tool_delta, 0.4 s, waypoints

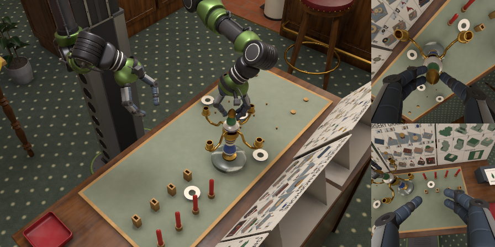R -141 754 800, 41 82 -40, -70 1 -72, 42, tips 0 -30 145, 12 29 147, -12 29 147. L 115 852 863, 1 100 0, -100 1 3, 24, tips 0 22 145, 12 -20 146, -12 -20 146. Base. Camera 1112, -3 72 69, 100 4 0

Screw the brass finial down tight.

R500499499500500500499t500500500i500499500m500500500 L498500500499500384504t500502501i500497501m500498501 B500500500
